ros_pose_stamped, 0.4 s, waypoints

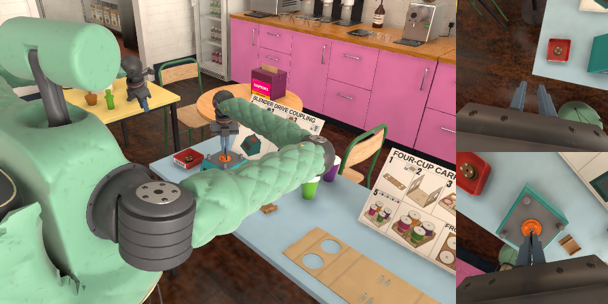R 774 208 183, 0 0 -100, 71 -71 0, 4. L 654 556 312, 28 15 -95, -17 -97 -20, 24. Base. Camera -211 -656 946, 65 56 -51, 65 -76 -1
right_pose: {position: {x: 0.7741, y: 0.2081, z: 0.1827}, orientation: {x: 0.923, y: 0.384, z: 0.002, w: 0.001}}
right_gripper: {position: 0.0045}
left_pose: {position: {x: 0.6540, y: 0.5559, z: 0.3122}, orientation: {x: -0.982, y: 0.097, z: -0.133, w: 0.088}}
left_gripper: {position: 0.0235}
base: {forward: 0.0000, left: 0.0000, turn_left: 0.000}

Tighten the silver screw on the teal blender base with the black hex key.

right_pose: {position: {x: 0.7737, y: 0.2078, z: 0.1773}, orientation: {x: 0.924, y: 0.383, z: 0.001, w: 0.001}}
right_gripper: {position: 0.0000}
left_pose: {position: {x: 0.6539, y: 0.5560, z: 0.3123}, orientation: {x: -0.982, y: 0.097, z: -0.133, w: 0.088}}
